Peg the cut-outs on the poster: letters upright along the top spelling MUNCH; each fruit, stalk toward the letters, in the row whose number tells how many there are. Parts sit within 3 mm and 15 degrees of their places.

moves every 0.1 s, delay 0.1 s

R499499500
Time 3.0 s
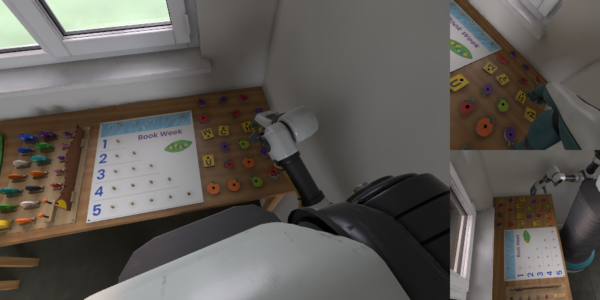C560 R531648347500600500464500593096t515488623i521606624m504606625r487607622l472604602e568626255

hold
Ri501500500r500489501l500498501
Ri502500500m501500500r500458494l502476507
Rm502500500r502437467l506446496
Rm502500500r503451448l507440468
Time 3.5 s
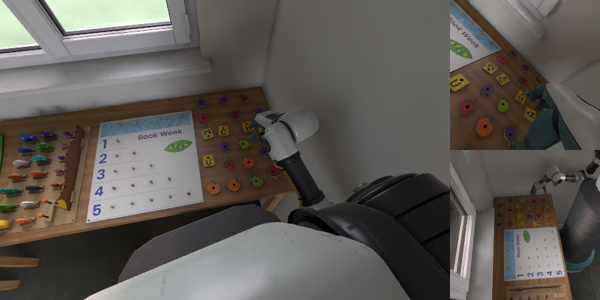C560 R532648347500600500464500593096t515488623i523605624m505606625r487575619l473587608e568626255

Ri501500500l505463455
Rl501490466
hold
Rr500500498l500502495
R498498500r500501496l501501497
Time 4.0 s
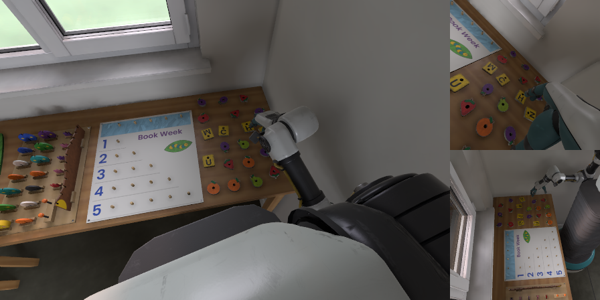C560 R532648347500600500464500593096t515488623i524605624m506606625r490539570l478539562e568626255

Rr500501496e503502502
Rr500500498l500500499e505506504
Rr500500499e507510506
R499498500e509512509
Re510514511
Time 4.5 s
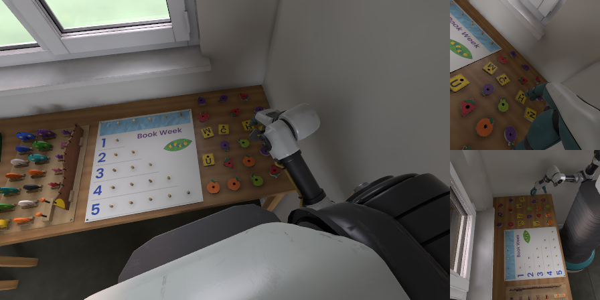C560 R531645347500600500464500593096t515488623i524605624m506606625r490540566l479539560e569625257

Re511516512
Re511517514
Re513517516
Re514516517
R500500500
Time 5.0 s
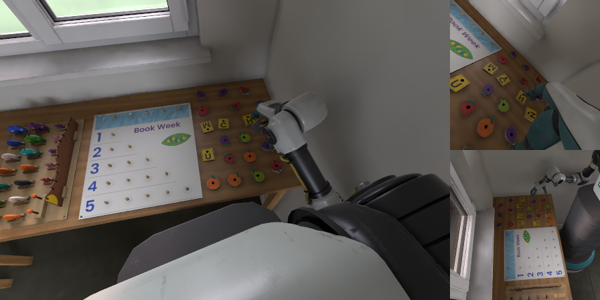C560 R532637347500600500464500593096t515488623i524605624m506606625r490540566l479539560e572624260

hold
R501502499
hold
R500499499
R497499499
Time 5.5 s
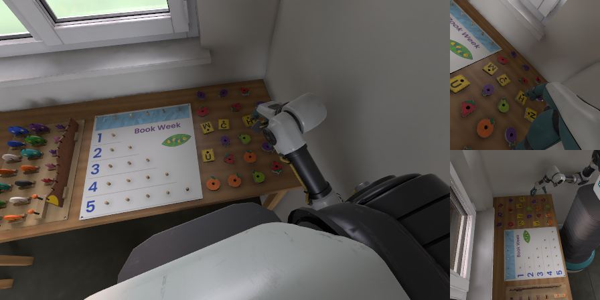C560 R532638347500600500464500593096t515488623i524605624m506606625r490540566l479539560e572624259

R494499498
R490499497
R490499498
hold
R497499500
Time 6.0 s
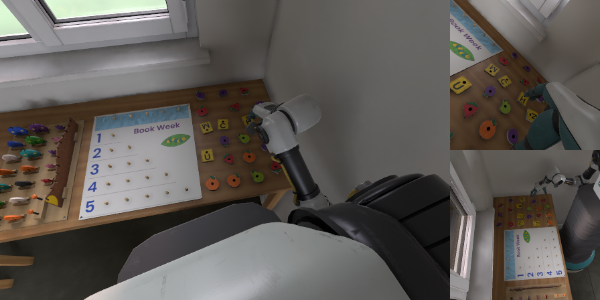C560 R529638346500600500464500593096t515488623i524605624m506606625r490540566l479539560e563627259

hold
hold
R501507500500501500500t500510501i500486501m500489500
R502515500500503500500t500512501i500485501m500488500
R505527500500504500500t500514501i500488500m500488500
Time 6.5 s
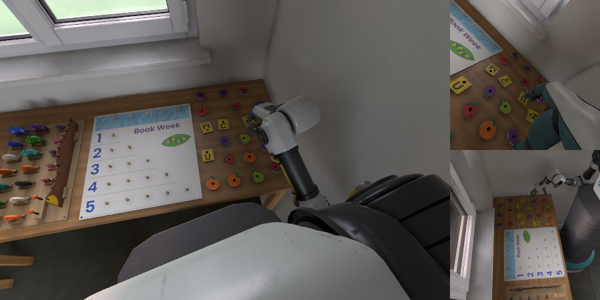C560 R529641346500600500466500594084t515496624i524593626m506597625r490540566l479539560e563627257

R507534501500504499500t500512500m500488500
R510541501500505499500t500505500i500495500m500495500
R510543501500505500500t500505500i500495500m500495500
R510541501501504500500t500504500i500498500m500498500
R509535501501503500500t501515499i500494500m500493499r500500498l500500498
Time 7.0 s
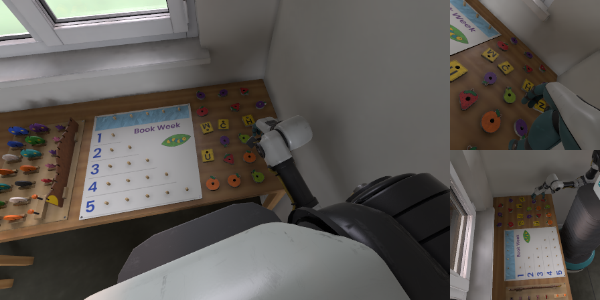C560 R534661347500600500473500596063t515508624i524585625m506587625r490540566l479539560e565627249

R507526501500501500500t500504500i500497500m500497500r500500499l500500499
R506518500500499500500t500497500i500501500m501500500r500500501l501500500
R503509501i500503500m500502500r500500501
R501503500i500502500l500500501
hold
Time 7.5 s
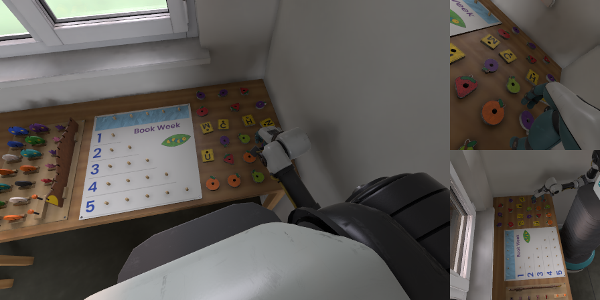C560 R537669347500600500473500596060t515509624i524585625m506585625r490540566l479539559e567626248

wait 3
R498498500
hold
hold
R499498500
hold
hold
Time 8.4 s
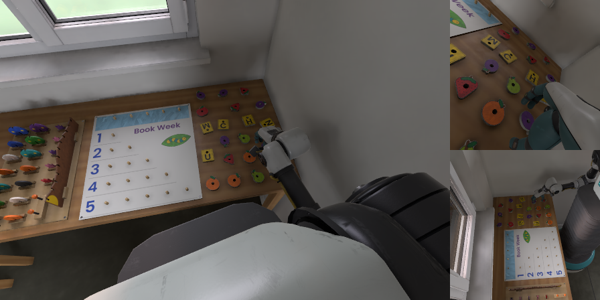C560 R537669347500600500473500596060t515509624i524585625m506585625r490540566l478539560e567626248

B500503501
B502511505
B505524512
B507537518
B508547522
